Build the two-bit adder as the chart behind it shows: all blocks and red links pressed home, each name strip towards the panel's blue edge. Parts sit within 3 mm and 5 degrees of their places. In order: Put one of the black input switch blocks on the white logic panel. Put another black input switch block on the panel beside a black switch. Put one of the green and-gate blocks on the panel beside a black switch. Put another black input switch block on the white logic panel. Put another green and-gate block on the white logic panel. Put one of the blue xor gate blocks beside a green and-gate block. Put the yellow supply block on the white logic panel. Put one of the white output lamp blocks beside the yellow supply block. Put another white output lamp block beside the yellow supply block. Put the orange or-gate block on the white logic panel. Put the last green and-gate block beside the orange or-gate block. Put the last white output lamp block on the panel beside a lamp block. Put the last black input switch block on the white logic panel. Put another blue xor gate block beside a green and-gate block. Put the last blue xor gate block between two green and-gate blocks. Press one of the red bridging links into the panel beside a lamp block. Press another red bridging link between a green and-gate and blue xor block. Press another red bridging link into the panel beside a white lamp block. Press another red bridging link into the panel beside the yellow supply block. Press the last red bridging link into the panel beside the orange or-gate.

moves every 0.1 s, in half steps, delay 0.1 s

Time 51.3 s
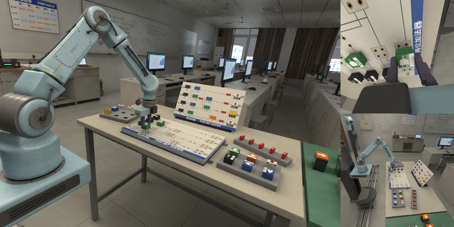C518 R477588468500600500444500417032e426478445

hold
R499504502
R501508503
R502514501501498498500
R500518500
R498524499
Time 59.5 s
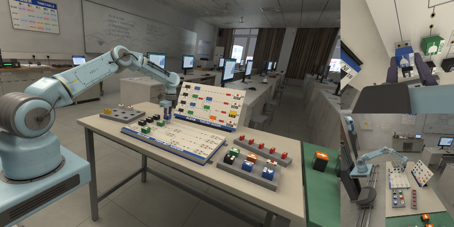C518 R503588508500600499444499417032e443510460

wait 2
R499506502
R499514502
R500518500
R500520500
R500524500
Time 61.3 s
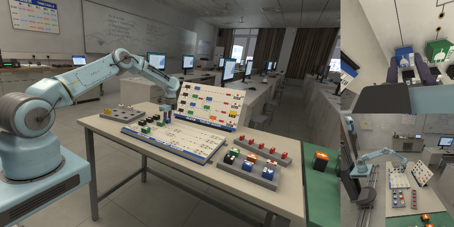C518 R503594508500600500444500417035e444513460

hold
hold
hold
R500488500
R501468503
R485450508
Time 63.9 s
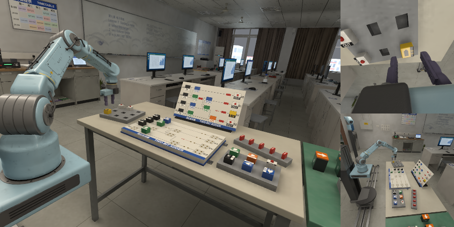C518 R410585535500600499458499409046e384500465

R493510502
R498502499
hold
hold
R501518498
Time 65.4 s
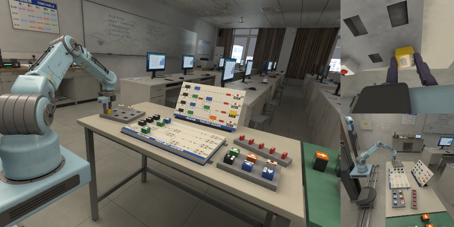C518 R407595534500600500459500409032e383504467

hold
R500478500
R503452497
R522434484
R546432469500502500500
R567450457
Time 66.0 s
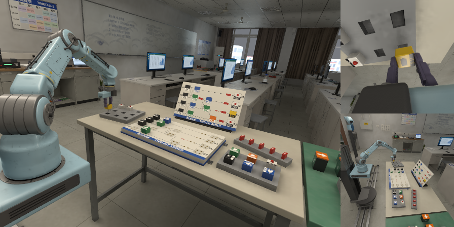C518 R412583530500600500459500409032e385495462

R581472447498502499500
R589490443498504499500
R589496443
R587498442500502500500
R589500443500504500500
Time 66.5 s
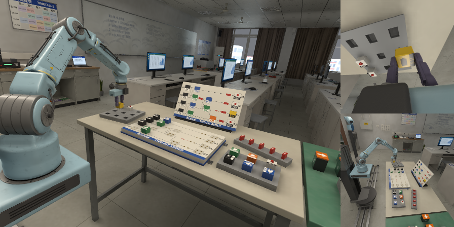C518 R435579515500600500457500410032e397485456

R589500443e544484487
R587500442500502500500e544488487
R589500441500504500500
R589500443
R586500444500504500500
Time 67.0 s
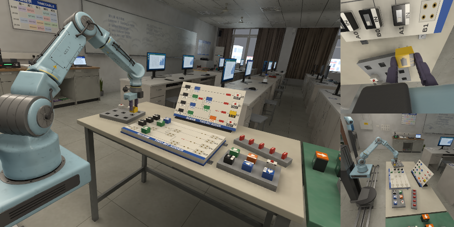C518 R459579499499600500454500411032e411482452

R587500442
R589500441498502499500
R589500441498504499500
R589500443500504500500
R589498443
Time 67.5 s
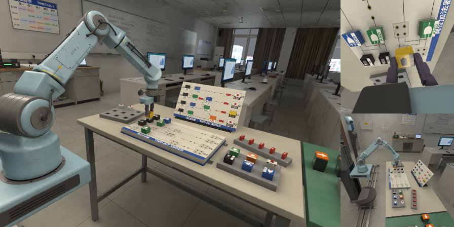C518 R483579483499600500451499413032e426481448

R589500441500504500500
R589500443
R589500443501504498500
R589500443
R587500442500502500500
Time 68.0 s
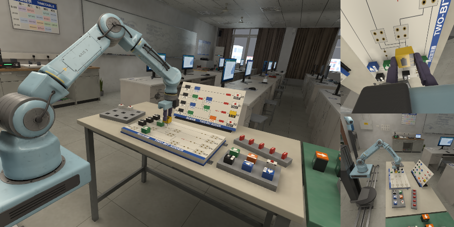C518 R507579467500600500449500414032e443484442

R589500441500504500500
R589500443
R587500442500504500500
R589504443
R587510442500502500500
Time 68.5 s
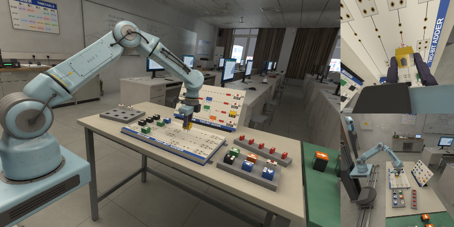C518 R532579451499600500446500416032e461492434

R580522449501502498500
R570534456501504498500
R544540470
R522538486
R505522497
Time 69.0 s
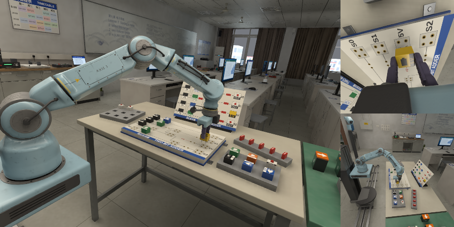C518 R547588441500600500445500417032e473503428

hold
hold
hold
R502504501499500502500
R502510501
R502516501
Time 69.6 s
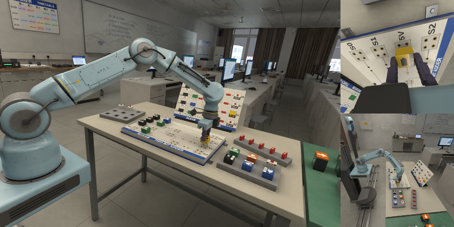C518 R547589441499600500445499417032e474504428

R500518500
R500524500
R500528500
R500524500
R500518500
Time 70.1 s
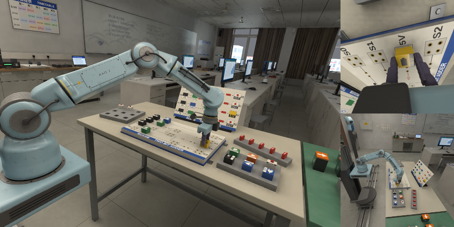C518 R547594441499600500445499417032e475507429

R500508500
R500496500
R500494500
hold
hold
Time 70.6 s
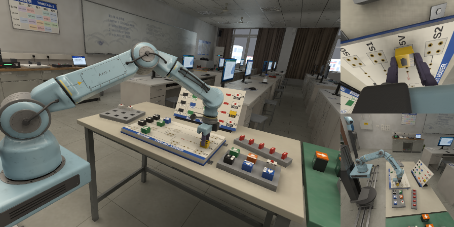C518 R547594441499600500445499417032e475507429

R500494500500500500513
hold
hold
hold
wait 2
R500488500
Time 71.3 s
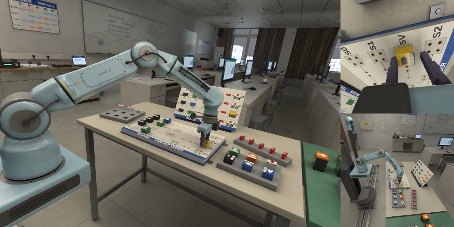C518 R547594441499600500445500417045e475506429

R501464503
R489446515500498500500
R464446539498494499500
R440458560498486499500
R429476569499478497500e441462539
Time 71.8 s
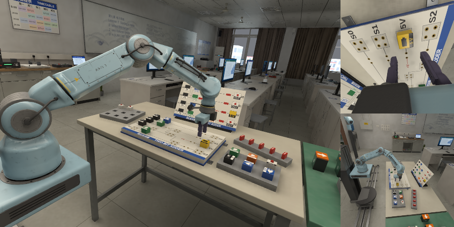C518 R540582449500600499449499414045e467498432

R425490572499472497500
R425498574499468497500
R424500576499466497500
R424500576499466496500
R422500575499466496500
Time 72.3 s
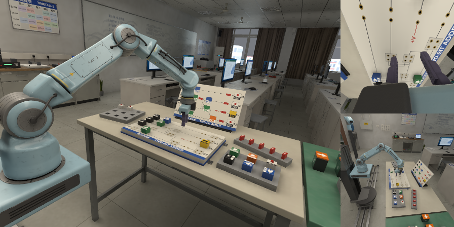C518 R519581469503600499477500403045e452491441

R423500573499466497500
R422500575499466497500
R424500576499466496500
R425500574501466496500
R425500574501466496500
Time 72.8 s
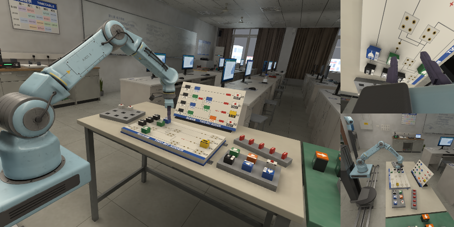C518 R499581490507600500509500400045e439488448

R424500576501466496500
R422500577501464496500
R424500576501464496500
R424500576501466496500
R422500575501466496500
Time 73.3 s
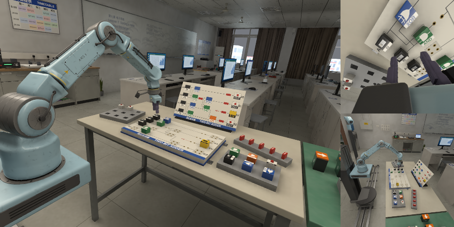C518 R478581511510599504541499409045e428489454

R422500575503466497500
R425500574503466497500
R424500576503466497500
R422500577503466497500
R422500575503466499500
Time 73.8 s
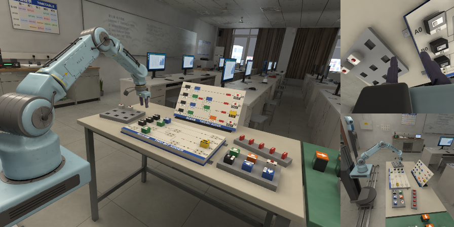C518 R457581532511599510568500427045e419495461

R424500576503466499500
R424502576503466497500
R425508574503468497500
R426514570504470499500
R441522556504476499500
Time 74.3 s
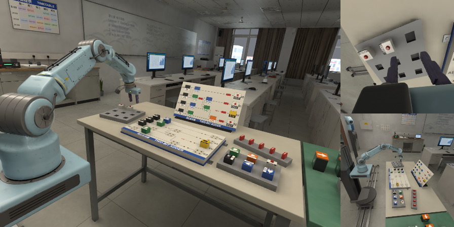C518 R436582552509598515588500452045e412507469

R465526537503484499500
R482522517500492500500
R496512507500496500500
R499502502
hold
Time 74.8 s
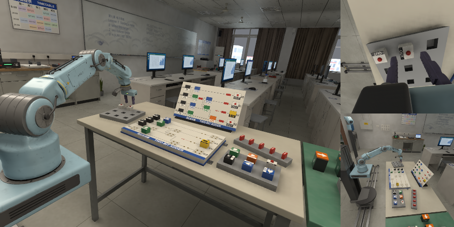C518 R431587557508598516591499459045e410514472

hold
R501518498
R501536496500502500500
R501540496
R503530499500500500460
R504518499500500500460
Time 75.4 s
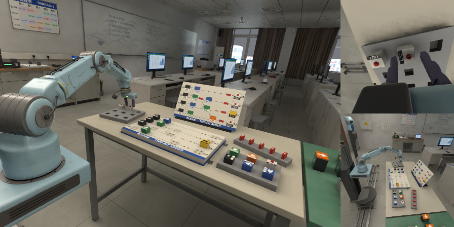C518 R431593557508598516591500459045e411517473

R504508499500500500460
R503500497502500501464
hold
hold
hold
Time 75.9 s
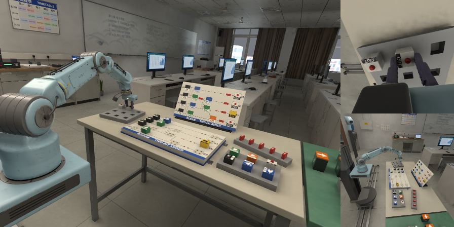C518 R432595556508598517591500459032e411517473

hold
hold
R500476500
R503450497
R522432480500496500500
R544434462498492499500
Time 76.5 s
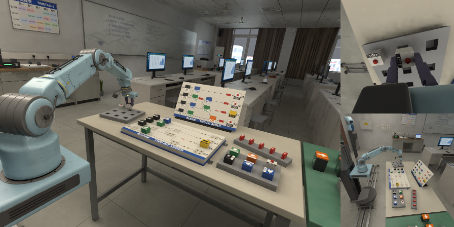C518 R434586555508598517592500460032e412510470

R565450446498486499500
R575472432500478500500
R581488428500474500500
R579496427500474500500e554456457
R581500428500472500500e556464458
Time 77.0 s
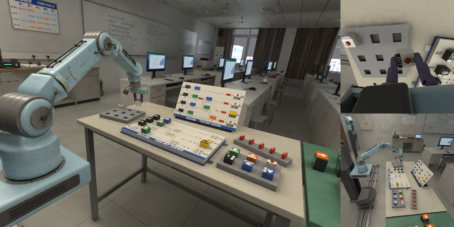C518 R454578537504598518598500479032e425494458

R581500428500472500500
R581500428500472500500
R579500427498472499500
R581500428500472500500
R580500430500474500500
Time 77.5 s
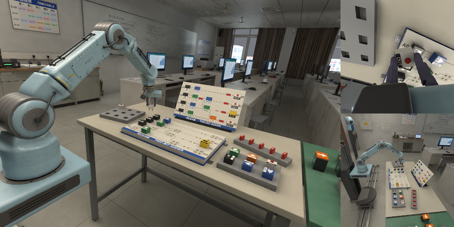C518 R475578517499598519600500506032e442487445

R581500428500474500500
R581500428500472500500
R582500426500472500500
R582500426500472500500
R581500428500472500500
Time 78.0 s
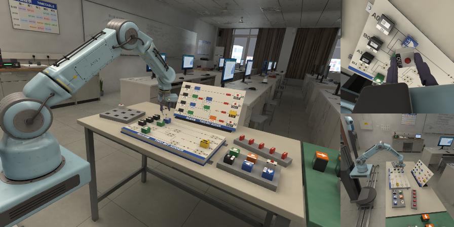C518 R497578497494598518595500532032e458487431

R581500428500472500500
R581502428500472500500
R582500426500472500500
R581500428500472500500
R578500429500472500500
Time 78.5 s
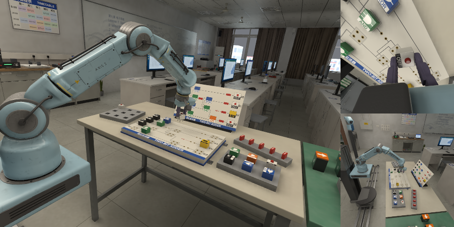C518 R519578477490598516583500556032e472492418

R581500428500472500500
R582502426500472500500
R581504428500472500500
R578508429500472500500
R575522434500474500500
